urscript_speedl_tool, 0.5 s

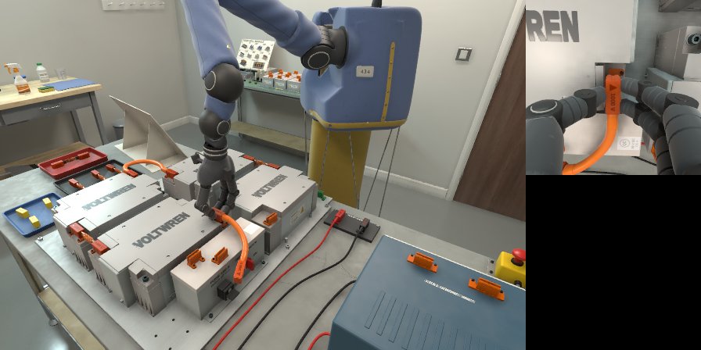R -130 515 693, -6 100 2, 63 2 78, 13, tips 0 -19 176, 15 16 177, -15 17 178. Base. Camera 538, 0 50 87, 100 0 0

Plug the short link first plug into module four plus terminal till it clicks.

speedl(in_tool([0.000, 0.002, 0.018, 0.04, -0.01, 0.00]), a=5)
rq_move(255)
set_thumb([0.000, 0.000, 0.000])
set_index([0.000, 0.000, 0.000])
set_middle([0.000, 0.000, 0.000])
set_base([0.000, 0.000, 0.000])
